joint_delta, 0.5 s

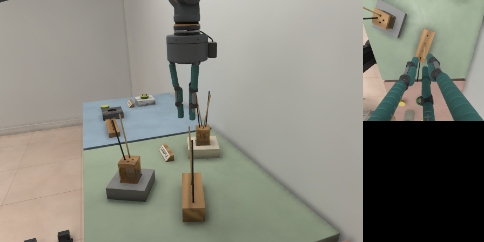R joints -12 -17 58 55 -23 80 55, 642 271 269, 0 0 -100, 75 66 0, 24. Torso joints 972. Camera 418 -362 505, 29 89 -36, 95 -32 -3

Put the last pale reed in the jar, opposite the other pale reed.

R499508508484496507491500
